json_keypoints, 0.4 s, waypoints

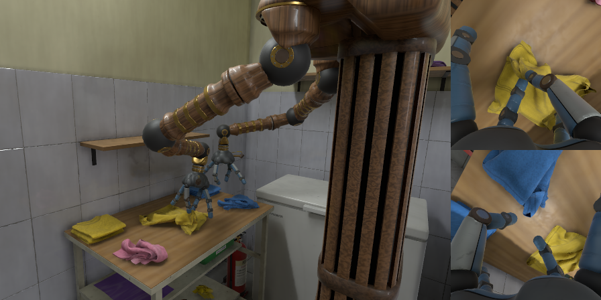R 658 -304 155, 0 0 -100, 1 100 0, 52, tips 0 -36 179, 146 0 158, 0 36 179, -146 0 158. L 610 12 96, 0 25 -97, 0 97 25, 0, tips 0 11 183, 116 0 177, 0 -8 183, -122 0 175. Base. Camera -195 890 592, 57 -81 -17, -82 -58 3
{"right": {"points": [657.9, -303.4, 275.5, 657.3, -339.7, 155.5, 658.0, -267.7, 155.4], "thumb": [0.0, -35.8, 178.6], "index": [145.9, 0.2, 157.6], "middle": [0.1, 35.8, 178.7], "ring": [-145.6, -0.1, 157.9]}, "left": {"points": [610.3, -17.7, 211.9, 609.9, 21.6, 98.1, 609.9, 2.1, 93.1], "thumb": [0.0, 11.4, 182.5], "index": [115.5, -0.1, 177.0], "middle": [-0.4, -8.4, 182.6], "ring": [-122.4, 0.3, 175.1]}, "base": [0.0, 0.0, 0.000]}

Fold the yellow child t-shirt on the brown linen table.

{"right": {"points": [661.6, -311.2, 277.4, 661.0, -347.5, 157.5, 661.7, -275.6, 157.3], "index": [146.4, 0.2, 157.1], "middle": [0.2, 35.6, 178.6], "ring": [-146.1, -0.1, 157.9]}, "left": {"points": [608.5, -43.0, 195.5, 608.3, -3.9, 81.6, 608.4, -23.6, 76.6], "thumb": [0.0, -3.8, 174.5], "index": [115.1, -0.1, 177.2], "middle": [-0.2, 7.8, 173.7], "ring": [-128.9, 0.3, 171.3]}, "base": [0.1, -0.1, 0.000]}
